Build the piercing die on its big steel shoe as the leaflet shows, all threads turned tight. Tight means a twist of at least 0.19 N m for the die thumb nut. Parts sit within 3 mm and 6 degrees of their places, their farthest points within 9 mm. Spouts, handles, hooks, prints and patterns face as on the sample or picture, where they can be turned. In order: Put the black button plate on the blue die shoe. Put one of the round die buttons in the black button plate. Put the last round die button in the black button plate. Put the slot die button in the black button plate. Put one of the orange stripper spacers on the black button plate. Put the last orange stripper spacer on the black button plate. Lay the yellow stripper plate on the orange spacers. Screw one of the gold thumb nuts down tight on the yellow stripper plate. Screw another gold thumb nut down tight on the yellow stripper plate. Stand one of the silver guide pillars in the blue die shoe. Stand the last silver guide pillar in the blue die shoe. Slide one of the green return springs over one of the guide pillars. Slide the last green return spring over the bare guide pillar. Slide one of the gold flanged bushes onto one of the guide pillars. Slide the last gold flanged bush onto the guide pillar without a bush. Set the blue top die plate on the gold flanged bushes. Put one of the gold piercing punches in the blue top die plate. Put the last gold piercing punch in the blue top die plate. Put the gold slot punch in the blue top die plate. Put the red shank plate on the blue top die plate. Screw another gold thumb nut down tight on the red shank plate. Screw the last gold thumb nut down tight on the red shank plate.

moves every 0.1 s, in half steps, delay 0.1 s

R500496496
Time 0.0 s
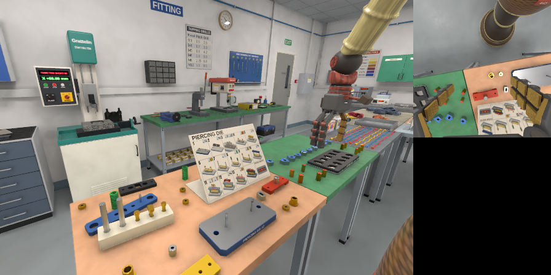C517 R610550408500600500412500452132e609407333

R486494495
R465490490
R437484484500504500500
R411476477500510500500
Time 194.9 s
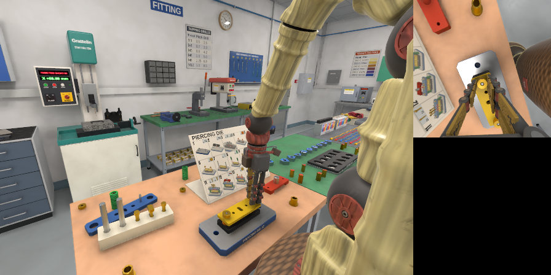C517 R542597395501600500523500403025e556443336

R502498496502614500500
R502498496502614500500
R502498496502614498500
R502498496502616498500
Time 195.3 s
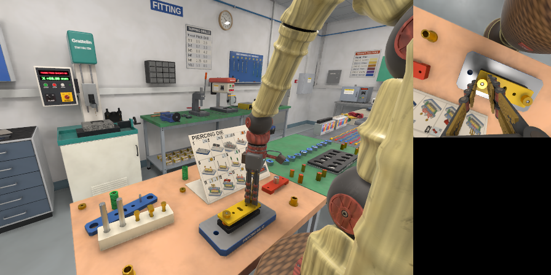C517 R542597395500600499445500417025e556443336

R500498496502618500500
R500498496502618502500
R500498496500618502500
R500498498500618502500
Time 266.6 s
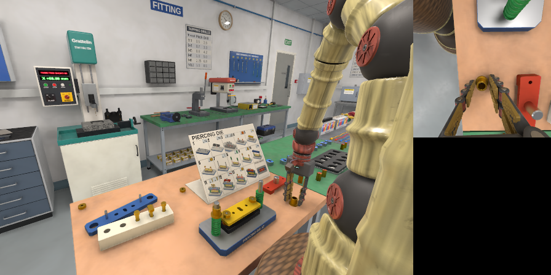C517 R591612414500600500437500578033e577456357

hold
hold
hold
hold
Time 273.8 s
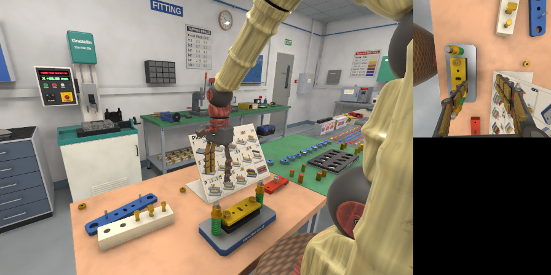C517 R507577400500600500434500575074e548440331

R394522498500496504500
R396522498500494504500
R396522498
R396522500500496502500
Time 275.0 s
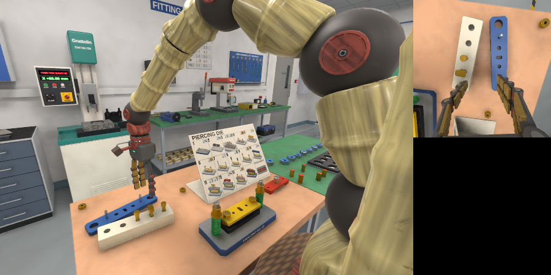C517 R440592398501600500427501568074e508460347

R416530499502498504500
R442530497
R470524498
R490518499500500502500
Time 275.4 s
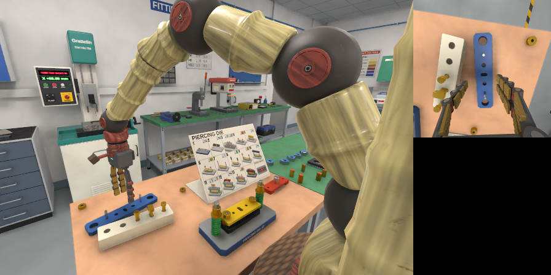C517 R422598398500600500426500567074e496470349

R502510500
R504506500
R502502500
hold
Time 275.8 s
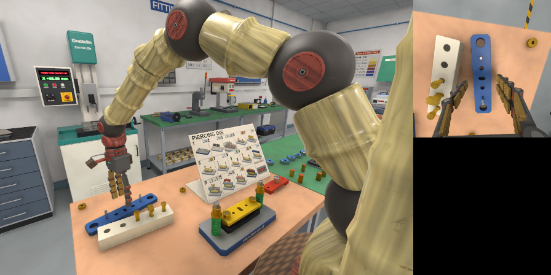C517 R421602398500600500426500567074e494472350

hold
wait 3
R504496500
hold
hold
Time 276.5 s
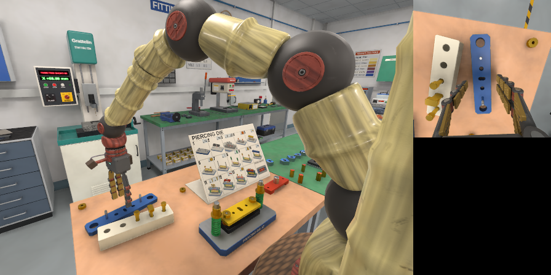C517 R421602398500600500426500567074e494473350

hold
R506516500
R506536502
R506550502
R502544502
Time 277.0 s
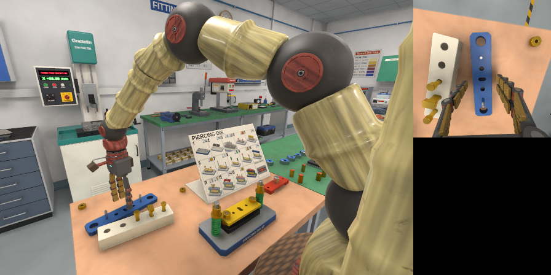C517 R421606398500600500426500567074e493475351

R504532498
R504516498
hold
hold
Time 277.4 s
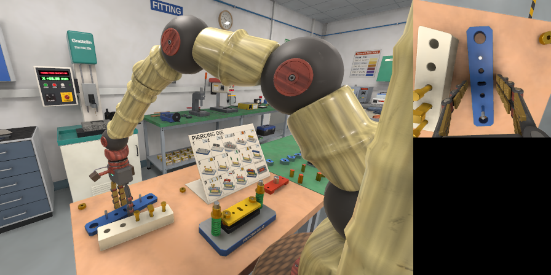C517 R421614398500600500426500567074e491479352

R502496500
R502498500500500500460
R502496500500500500460
R502496498500500500460
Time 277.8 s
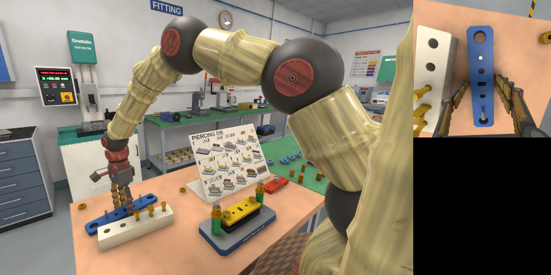C517 R421614398500600500426500567074e491479353

hold
R504496498
R504496500500500500460
R504496500500500500460
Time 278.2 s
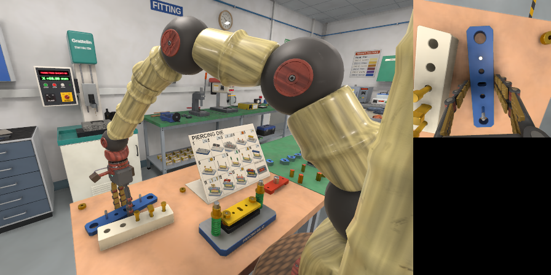C517 R421614398500600500426500567062e491479352

R504496500500500500490
R504496500500500500490
R504496500500500500490
hold
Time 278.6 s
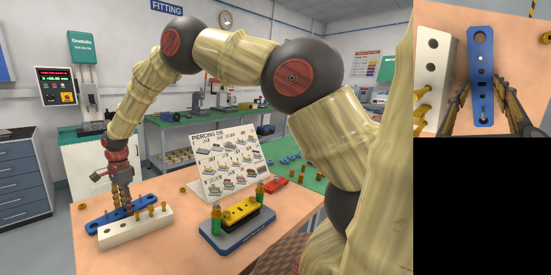C517 R421614398500600500426500567057e491479352

hold
R502496500
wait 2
R504476500
R508452500
R520416499500502502500
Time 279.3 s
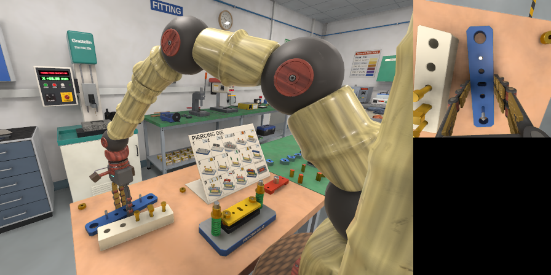C517 R422614398500600500426500567057e491479352

R538390496
R568382490500504502500
R585404485500506500500
R595430486500506500500
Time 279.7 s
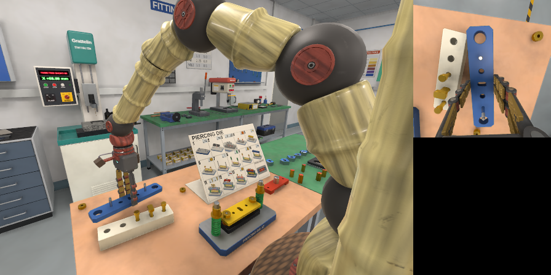C517 R430598397499600500427500568057e501466348

R599452486500504498500
R603460486500504498500
R605462486500506498500
R607462484500506498500
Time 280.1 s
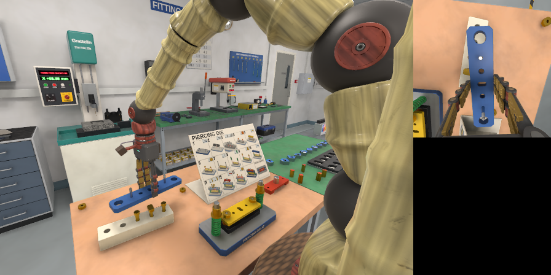C517 R450589395499600500430499571057e516454342

R609462484500506500500
R607462486500506500500
R607464486498506498500
R607466484498506498500
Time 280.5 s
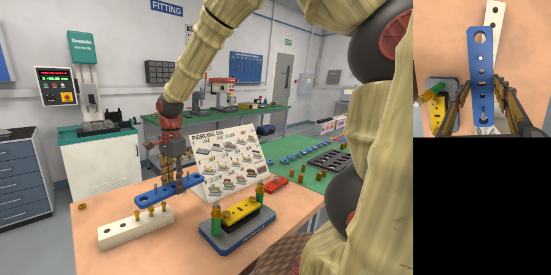C517 R473583392499600501433499574057e532446335

R605464486500506498500
R607464486500506498500
R607464486500504500500
R607466484500506500500
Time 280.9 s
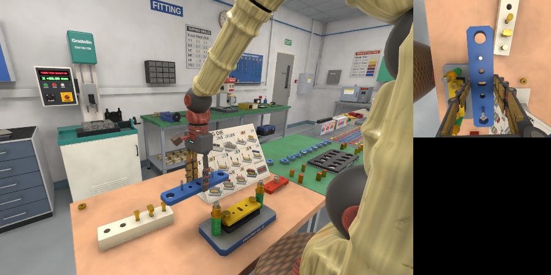C517 R495579389500600500436500577057e545440327

R607466486500506498500
R605470486500504498500
R599476488500502498500
R580488489
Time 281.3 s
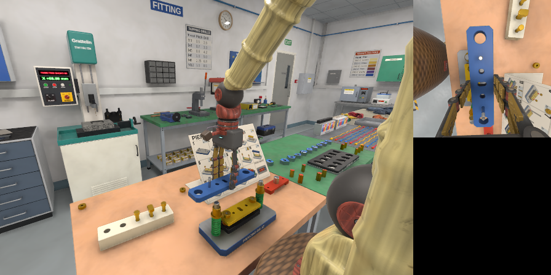C517 R517574386499600500439499579057e557437316

R554498493
R526504498
R506502502
R500496502
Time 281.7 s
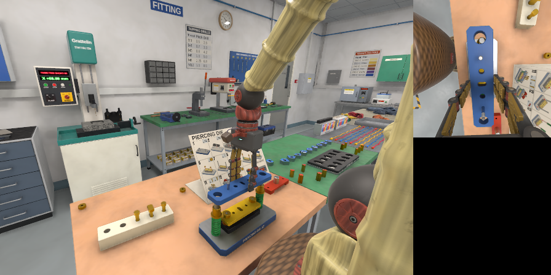C517 R529576384500600500439500579057e560437312

hold
hold
R502486498
hold
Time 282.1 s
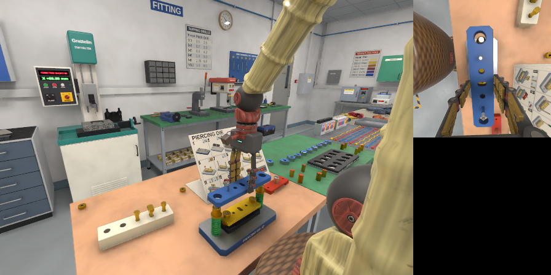C517 R529577385500600500439500579057e559437313

hold
R500488500
R500488500
hold
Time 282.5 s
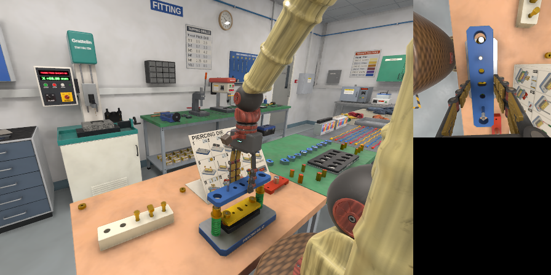C517 R529577385500600500439500579057e559437313

hold
hold
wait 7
R502492498
R502498500
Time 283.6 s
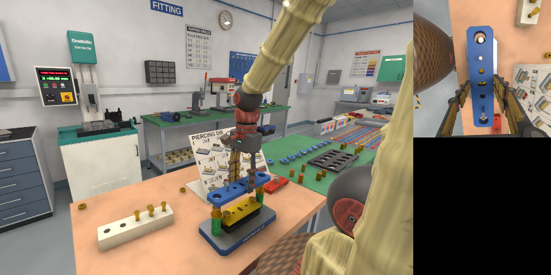C517 R529577385500600500439500579057e559437314

R502502500
R502502500
R502510498
R504518498
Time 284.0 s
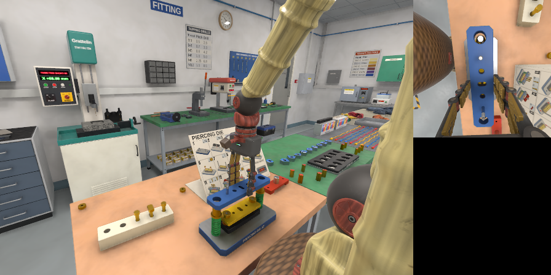C517 R529581385500600500439500579057e558437316

R502524498500502500500
R502522500
R502514498
R502502498
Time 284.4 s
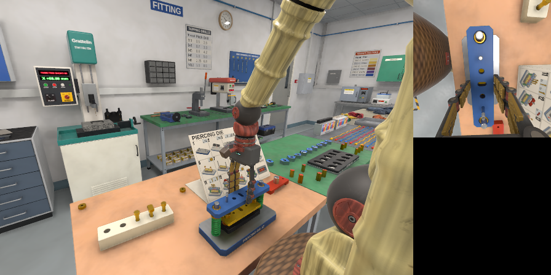C517 R529588385500600500440500580057e556439321

R502496498
hold
hold
hold
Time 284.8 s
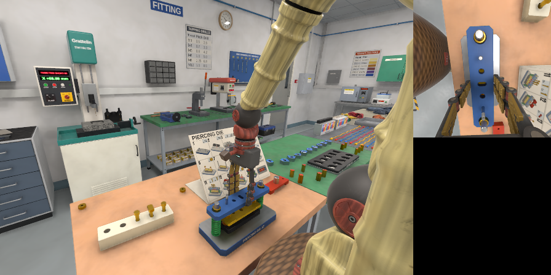C517 R529589385500600500440500580057e555440323

hold
hold
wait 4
R502502498500500500511
hold
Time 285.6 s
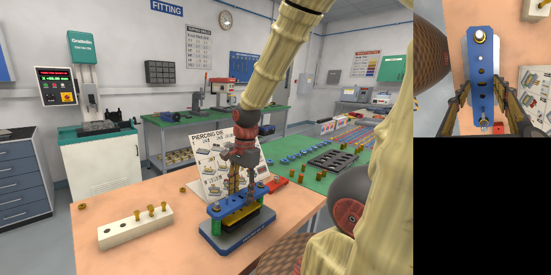C517 R529589385500600500440500580057e555440323

R504502498500500500500
hold
hold
R502498498
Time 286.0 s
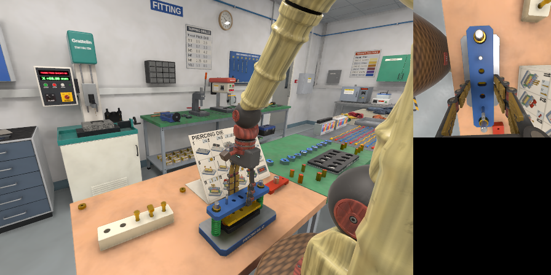C517 R529590385500600500440500580061e555440323

R502494498
R502478498
R498458500
R473444514
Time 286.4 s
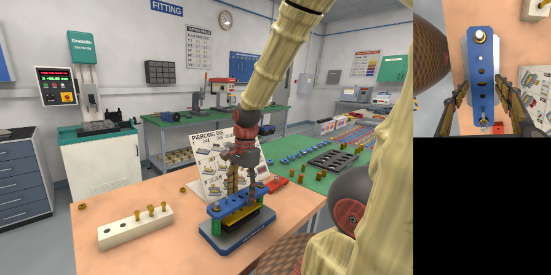C517 R529588385500600500440500580068e556440322

R444446527500500500467
R418466539
R405490546
R398506542
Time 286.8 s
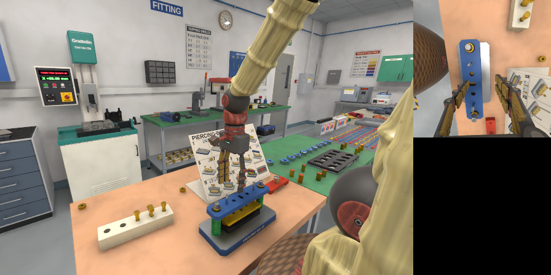C517 R518579390500600501440500580068e554438322

R396510532
R395510518500502504500
R394510506
R393510492
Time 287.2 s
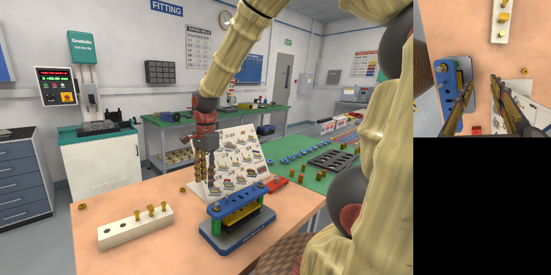C517 R496581397501600500440501580039e542442333

R393512482
R396514476
R402518474
R425522478
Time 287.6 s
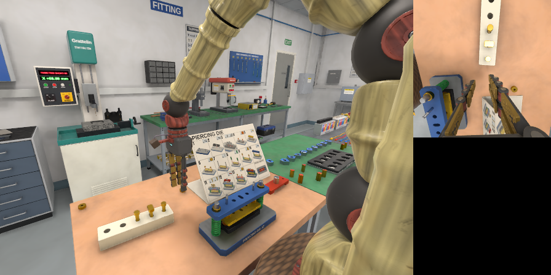C517 R473584393501600500441501580035e530447337

R451526485
R477522491
R496516496500502502500
R502508500
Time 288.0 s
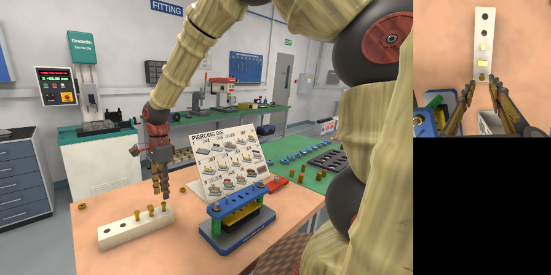C517 R461590390501600500441501580035e522451339

hold
R502500500
hold
hold
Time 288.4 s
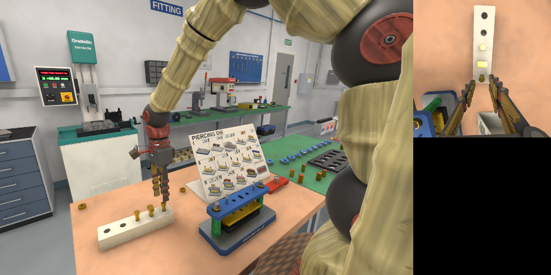C517 R460591390500600500441500581035e521452340

hold
R504512498
R504528498
R504534498
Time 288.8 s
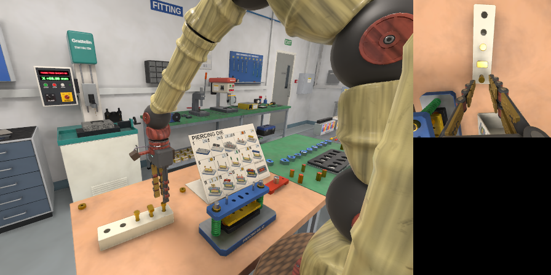C517 R461593390500600500441500581035e521452340

R502526500
R504518500
R504510498
R504502498
